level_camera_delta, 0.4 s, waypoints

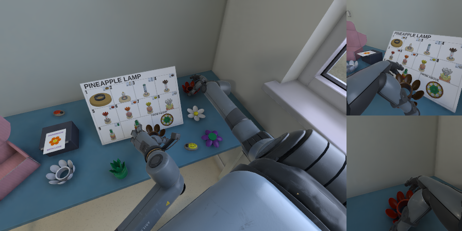R 102 601 719, -68 69 23, 22 -10 97, 96, tips 18 -13 121, 30 113 119, 6 108 122, -19 114 117. L -78 539 347, 21 72 66, 91 11 -40, 96, tips 20 9 123, 30 -115 119, 6 -111 121, -19 -115 116. Base. Head -35 50. Camera 641, 0 77 64, 100 0 0

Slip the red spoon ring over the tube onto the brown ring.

R500500500500500500492t501512504i500500500m500495501r500500500 L500500500500500500495t500492502i500499500m500507501r500500500 E501500
